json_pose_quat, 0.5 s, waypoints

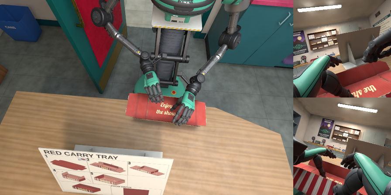R 452 -60 72, 60 48 -65, 74 -3 67, 66, tips 15 5 124, 21 85 125, 4 85 125, -12 85 122, -27 88 110. L 536 9 53, 58 -51 -64, -75 -1 -67, 96, tips 16 10 124, 21 -106 124, 4 -106 125, -13 -107 122, -28 -104 102. Base. Camera 777 -133 765, -41 0 -91, -8 100 4
{"right": {"position": [0.452, -0.060, 0.072], "rotation": [0.082, 0.586, 0.693, 0.413], "gripper": 0.066, "thumb": [0.015, 0.005, 0.124], "index": [0.021, 0.085, 0.125], "middle": [0.004, 0.085, 0.125], "ring": [-0.012, 0.085, 0.122], "little": [-0.027, 0.088, 0.110]}, "left": {"position": [0.536, 0.009, 0.053], "rotation": [0.069, -0.572, 0.702, -0.418], "gripper": 0.096, "thumb": [0.016, 0.010, 0.124], "index": [0.021, -0.106, 0.124], "middle": [0.004, -0.106, 0.125], "ring": [-0.013, -0.107, 0.122], "little": [-0.028, -0.104, 0.102]}, "base": [0.000, 0.000, 0.000]}

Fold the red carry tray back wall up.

{"right": {"position": [0.478, -0.061, 0.061], "rotation": [0.083, 0.587, 0.692, 0.412], "gripper": 0.046, "thumb": [0.014, 0.015, 0.124], "index": [0.021, 0.085, 0.126]}, "left": {"position": [0.534, 0.008, 0.038], "rotation": [0.074, -0.570, 0.704, -0.416], "thumb": [0.005, 0.040, 0.107]}}
